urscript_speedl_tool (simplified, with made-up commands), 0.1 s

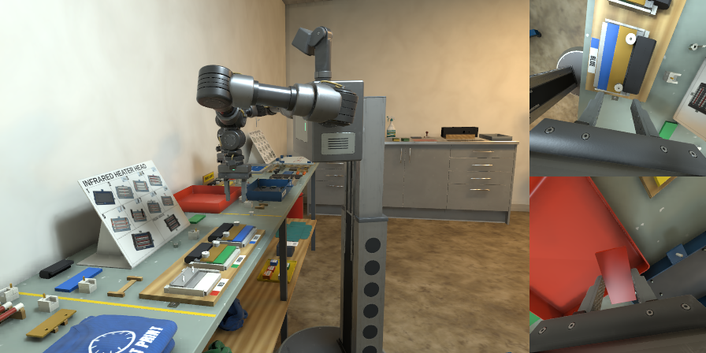R -196 342 1870, 0 100 0, 61 -1 79, 46. L -111 315 1279, 0 100 0, -97 0 23, 48. Base. Camera 461, 0 18 98, 100 2 0

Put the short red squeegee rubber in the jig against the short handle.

right: speedl(in_tool([-0.068, -0.238, -0.084, 0.01, -0.02, -1.33]), a=5)
right: rq_move(167)
left: speedl(in_tool([0.000, 0.000, 0.000, 0.00, 0.00, 0.00]), a=5)
left: rq_move(143)
set_base([0.000, 0.000, 0.00])
